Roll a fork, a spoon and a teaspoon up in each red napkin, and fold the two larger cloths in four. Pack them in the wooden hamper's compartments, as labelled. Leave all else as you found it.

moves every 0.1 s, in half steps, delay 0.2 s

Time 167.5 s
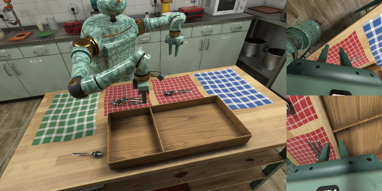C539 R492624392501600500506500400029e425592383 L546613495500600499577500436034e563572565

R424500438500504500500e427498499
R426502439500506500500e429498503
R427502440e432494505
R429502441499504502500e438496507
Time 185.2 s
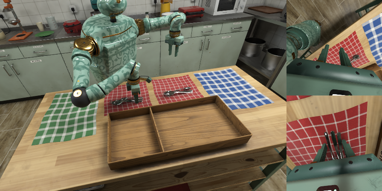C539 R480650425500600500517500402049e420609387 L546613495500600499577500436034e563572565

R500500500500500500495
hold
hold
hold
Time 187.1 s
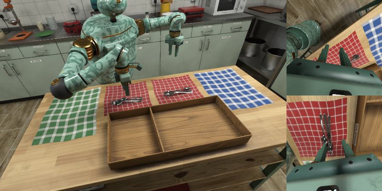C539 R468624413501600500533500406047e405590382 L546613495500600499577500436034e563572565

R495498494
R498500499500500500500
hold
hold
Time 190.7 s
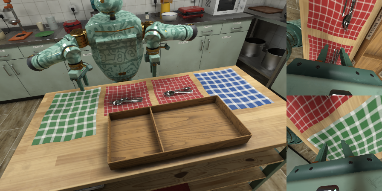C539 R411623424500600500485500401044e343590447 L507615438500600500518500402037e564572483

R562504451498476499500 L474522444497502500500
R559504456498474499500 L479524448497502500503
R555506461498474499500 L484528454
R552510466498478499500 L485534459500500500500
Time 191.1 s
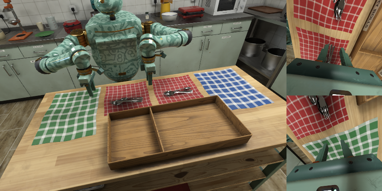C539 R425624413499600501503501400041e359591439 L501620425500600500517500401037e555576474

R551522470498486499500 L488544462
R547538472 L490554466
R541554478498498499500 L494558471497500500500
R533562485 L495556476
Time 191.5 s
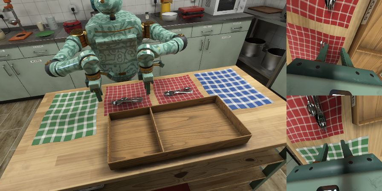C539 R436628405499600501517501401041e373594435 L498629416500600501517501402040e548582469

R524554490 L496546485
R516538494 L499534492
R508520499 L501516496
hold
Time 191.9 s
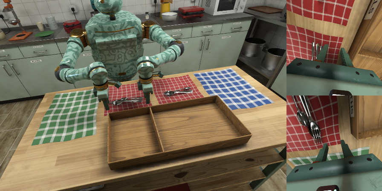C539 R442640402499600501517501402041e382603436 L497640411500600501517500401040e543590467

hold
hold
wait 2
R496510502 L502510501
R493520503 L505520504
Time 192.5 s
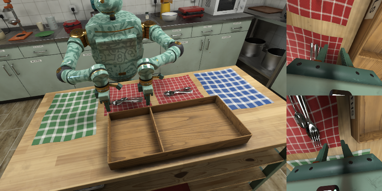C539 R443642402500600500517500402041e383605437 L498642411500600500517500401040e543591467

R495524504 L505522504
R495522504498500499500 L504522505
R495522504 L504522505
R495522504 L505520504
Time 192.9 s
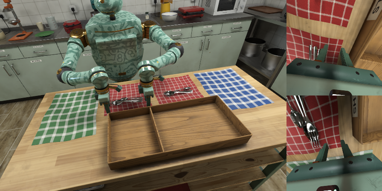C539 R442645402500600500517500401041e382608438 L498645411500600500517500401040e543593468

R497512500 L503512502
hold
hold
hold
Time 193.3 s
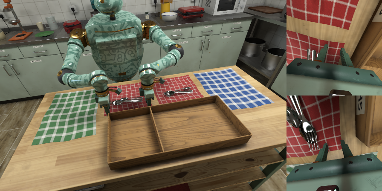C539 R441650402500600500517500402041e381611439 L499649411500600500517500401040e544596468

hold
R499500502 L500500500
R499502502 L500502500
R499504502 L499504502
R502504501 L500504503
R502506501500500500497 L500506503
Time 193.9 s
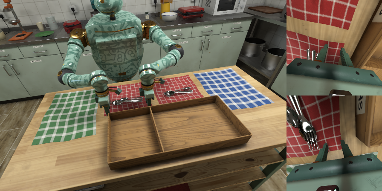C539 R441650402500600500517500402041e381611439 L499650411500600500517500401040e544596468

R499506502501500498496
hold
R500506500500500500503
R500506500500500500497 L499506502502500501493
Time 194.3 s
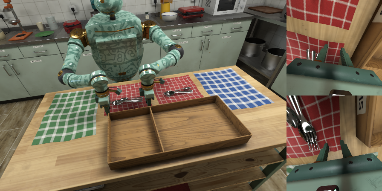C539 R441650402501600500517499401037e381612440 L499650411500600499517499401041e544596469

hold
hold
hold
R499504502502500501495 L500506503500502500496
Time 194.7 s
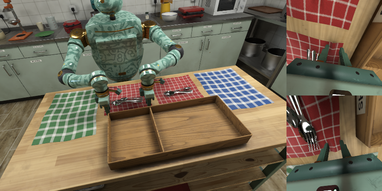C539 R441650402501600499517499401034e381612440 L499650411500600500517500402034e544597469

hold
R500504500500500500496 L502506501502500501495
R500506500
R499506502500500500495 L500506500501500498496
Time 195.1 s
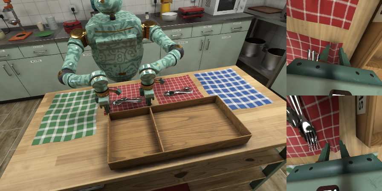C539 R441650402500600500517500401029e381612439 L499650411500600499517499401030e544597469

hold
R500506500500500500495 L500506503500500500495
hold
R500504500502500501496 L502506501502500501496
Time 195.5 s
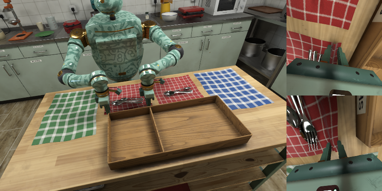C539 R441650402500600499517499401021e381612440 L499650411500600500517500401021e544596469

hold
R500506500500500500496 L500506500501500498496
hold
R499506502501500498497 L500506503502500501497
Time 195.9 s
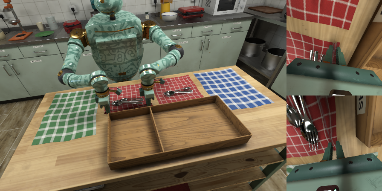C539 R441650402500600500517500401012e381611439 L499650411500600500517500401012e544597469

hold
hold
hold
L502508501
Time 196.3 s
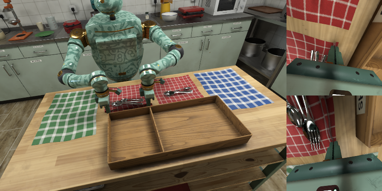C539 R441650402501600500517500401002e381612440 L499650411500600500517500401002e544597469

hold
hold
L502506501
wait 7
L500508503
hold
L502506501
hold
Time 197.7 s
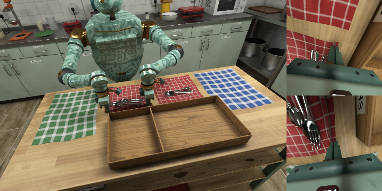C539 R441650402501600500517499401002e381612440 L499650411500600500517500401002e544597469

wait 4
L500508503
hold
L502506501
hold
hold
hold
L500508503
hold
hold
hold
L502506501
hold
hold
hold
L500508503
hold
hold
hold
L502506501
hold
hold
L500508503
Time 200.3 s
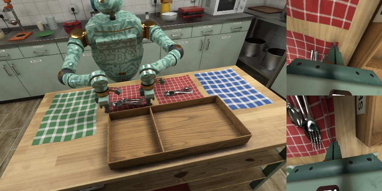C539 R441650402501600500517499401002e381612440 L499650411500600500517500401002e544597469

hold
hold
L502506501
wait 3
L500508503
hold
hold
R499500502499500502500 L502502501498500499500
R499494502497500500500 L500496503
R499486502496500499500 L500488503496500499500
R500478503493500500500 L499480504492502497500
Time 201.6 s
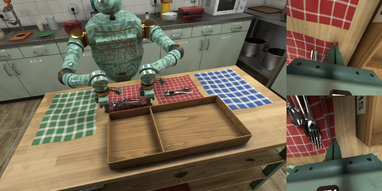C539 R441650402500600499517499401002e381612439 L499650411500600499517499401002e544597469

R498478506490500500500 L500478507491502496500
R497478508488500499500 L500478510490500497500
R499478509487500498500 L499478512487500498500
R496480512487502498500 L498480513487500498500
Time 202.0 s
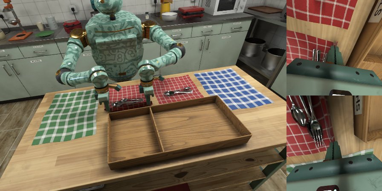C539 R441646403501600493517493402002e379610439 L499646412502600493516493402002e546595470

R496482516487500498500 L497482515485500497500
R496484516485500497500 L497484518485500497500
R496488519485500497500 L498488520485500497500
R496492519487500498500 L496490519485500497500
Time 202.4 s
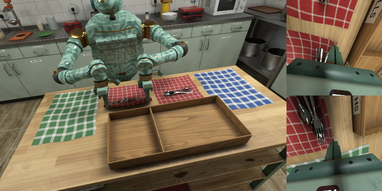C539 R441642406503598482517482403002e375609439 L498642415504598482516482403002e551593472

R494496518487500498500 L497494518487500498500
R496496516485500497500 L497496518487500498500
R497496518484500498500 L498496520485500497500
R496496519486500499500e490512510 L498496520485500497500
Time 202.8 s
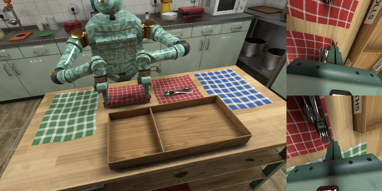C539 R440640410506596471516471406002e370610441 L498640419506596471516471406002e554593475

R496498519487500498500 L497498518487500498500
R496498516488500496500 L496498516490500497500
R495498514491500499500 L497498515491500499500
R497498510494500501500 L499498509494498498500
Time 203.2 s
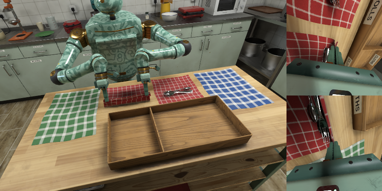C539 R439639414508592461515460410002e368613443 L497639423508592461515460409002e557594477

L501500506497498498500
L500500503498500499500
hold
hold
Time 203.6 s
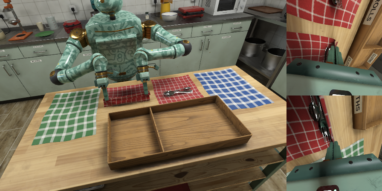C539 R439639415508590457515457411002e366614444 L497639425509590457515456411002e558594478

R498500503496500499500 L500498503498500499500
R498500506494500498500 L498498506494500498500
R499502509491500499500 L499500509490500497500
R497502510487500498500 L499502512488500499500
R496504512485502497500 L498504513487500498500
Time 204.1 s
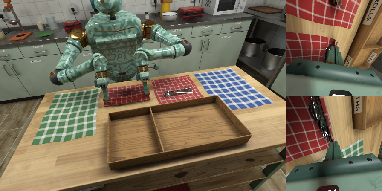C539 R439639416509589455515455412002e366614444 L496639425509589455515454412002e558594478

R495506514485502497500 L497506515485500497500
R495508514484500498500 L497506515485500497500
R497508515484500498500 L498506513484500498500
R497510515485500497500 L499510514484500498500
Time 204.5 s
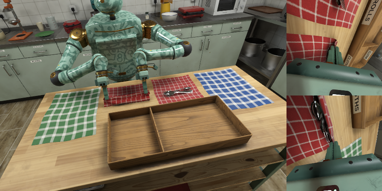C539 R438640418511584446513445417002e364618447 L496640428511584447514445417002e559597480

R497512515484500496500 L498510516484500496500
R496512512485500497500 L498510513486500495500
R497512510487500498500 L497512510487500498500
R499510509490500500500 L499510509490500497500
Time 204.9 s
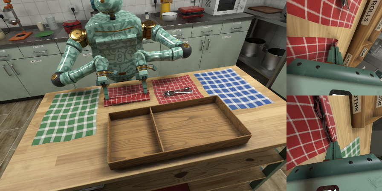C539 R438643421513576437512435425002e362622451 L495642431513576437512435425002e559600482

R499506509493500500500 L500508507494500498500
R499504504 L499504504
R499502502
hold
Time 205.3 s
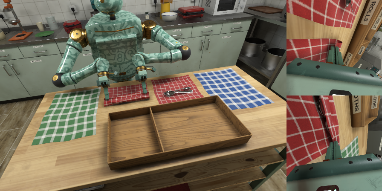C539 R437645423514571431511429430002e360625453 L495644432514571431511430430002e559604483

hold
hold
hold
R499496502500500500516 L500496503497498500516
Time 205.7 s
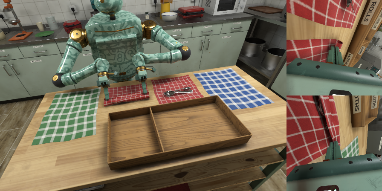C539 R437645423514571431511429430002e360625453 L495644433514571431511430430002e559604483

R498494503 L500492503
hold
L499496502
R500498500
hold
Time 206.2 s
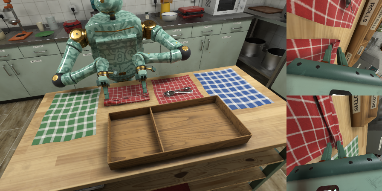C539 R437644424514571431511429430018e360625453 L495644433514570430512429431018e559604483

hold
hold
R500500503 L500500503
R500498510502500501500 L500498510503500500500
R502494518504500501500 L500494517504500501500
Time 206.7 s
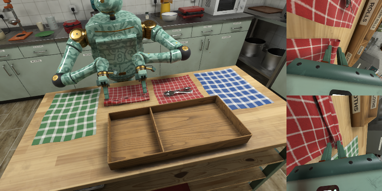C539 R437644424514571431511429430018e360625453 L495643433514570430512429431018e559604483

R503490527507500500500 L500492527506500502500
R503490534509500501503 L500492534509500501503
R501490536510500503500 L499490536513500502500
R499490536513500502503e519494487 L497488535516500502504
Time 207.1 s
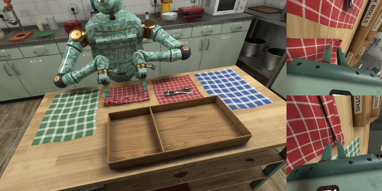C539 R437643428514573434512432427018e362626453 L495642438513573433512432428018e559604483

R495490534519500504500e511466468 L495490534520500502500
R495492531523500506503e504442456 L492492531522500504503
R493492530525500506500e500432458 L495492528524500505500
R492492529525502506504e497432463 L495492528524500505504
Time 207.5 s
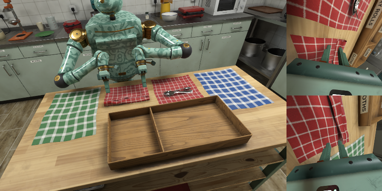C539 R437641436512581443513442420027e365624450 L494640445512582443513442419028e560600482

R493494527525502506500e497438470 L496494526524500505500
R494494525525500506503e496448478 L494494525524500505503
R496496526524500505500e498464486 L494498525526500504500
R496498526525500503500e499480492 L494498525525500503500
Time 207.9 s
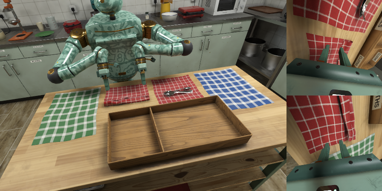C539 R436640442508591458515458411034e365610442 L493639451508591459515458411035e560595481

R494500525526500504500e498490496 L496500526524500505500
R495502524524500505504 L497504525524500505503
R495504524524500505500 L495506524524500505500
R495508524524500505500 L495508524524500505500
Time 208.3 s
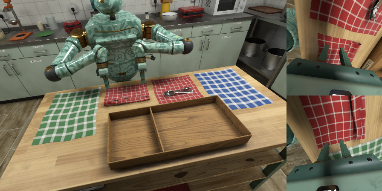C539 R434640447505597476516476404038e365604440 L492639457505597476516476404038e560592480

R496510522522500504500 L495508521522500504500
R496508519519500504500 L497508518519500504500
R497506515515500503500 L497506515515500503500
R497504510510500503503 L497504510510500503503
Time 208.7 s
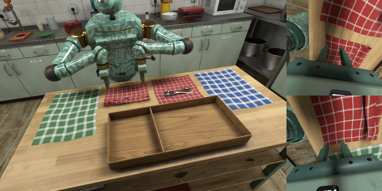C539 R434642452501600493517493402038e365604440 L491641461502600494517493402038e560592480

R498502506 L498502506
hold
hold
hold
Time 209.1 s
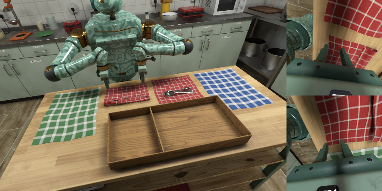C539 R433642454500600500517500401041e364605440 L490642463500600500517500401041e561593480

hold
R502510504501500498494 L502510504500498500495
R504518508501500498489 L504518505500498500490
R505522511 L504522505
R505522511500500500496 L504522505500500500495
R505522511e506526509 L504522508
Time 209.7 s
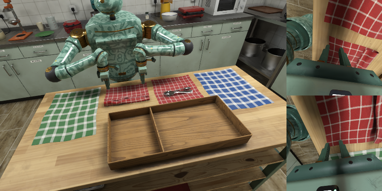C539 R434645454500600500517500401030e364607441 L491644463500600500518500402031e561594481

R504520508e506524509 L504518505
R503512507e503514507 L502512504
hold
hold
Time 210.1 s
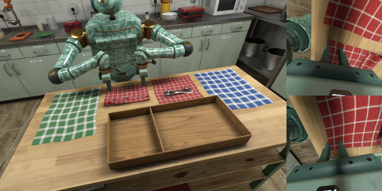C539 R435650456500600500517500401026e365612443 L492649464500600500518500402026e562598483

hold
hold
R500502500 L500500500
L500502500
R499504502 L499504502
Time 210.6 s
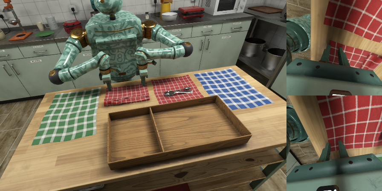C539 R435650457500600500517500401026e365612443 L492650465500600500518500402026e562598483

L499504502
L499506502
R500504500502498501492 L500506500500500500493
L500504500
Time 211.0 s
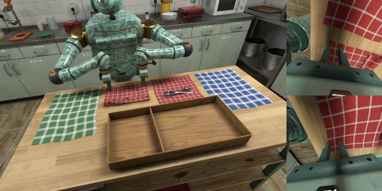C539 R435650457500600500517500401026e365613443 L492650465500600500518500402026e562599483

R500504497500500500494 L500504497503500500495
R501504496 L501504496
R502504494500500500496 L502504494500500500496
R500504493 L502504494
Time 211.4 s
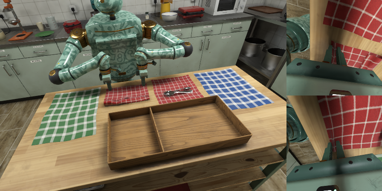C539 R435650456500600500517500402013e366612443 L492650464500600500518500402014e561599483

R500504493500500500497 L502504494500500500497
R500504493 L502504494
R502504494500500500495 L502504494500500500495
R502504494 L502504494
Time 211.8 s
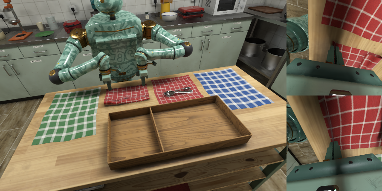C539 R435650455500600500517500402002e366612443 L492650463500600500518500402004e561599483

R500504493 L502504494
hold
hold
hold
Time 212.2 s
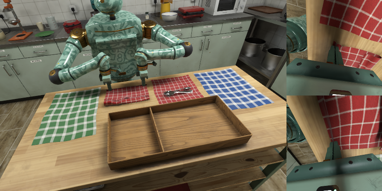C539 R435650454500600500518500402002e366612443 L492650462500600500517500402002e561599483

hold
L501504498
R501498496502502501500 L501498496502500501500
R501490491 L501492491
R501480488503500500500 L501482488503500500500
